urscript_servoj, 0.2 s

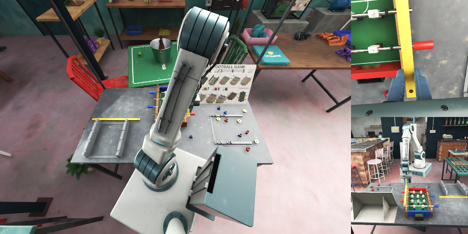R joints 104 31 18 125 -21 27 -5, 65 -405 150, 0 1 -100, -91 -41 0, 15. Torso joints 593. Base. Head -67 56. Camera -48 84 812, 22 -51 -83, -92 -39 0
servoj([1.8222, 0.5425, 0.3110, 2.1792, -0.3579, 0.4737, -0.0825])
rq_move(220)
set_torso([0.593])
set_base([0.000, 0.000, 0.0000])
set_head([-1.1743, 0.9786])

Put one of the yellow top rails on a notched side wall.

servoj([1.7926, 0.5990, 0.2843, 2.1756, -0.4023, 0.4132, -0.0367])
rq_move(238)
set_torso([0.594])
set_base([0.000, 0.000, -0.0001])
set_head([-1.1732, 0.9782])
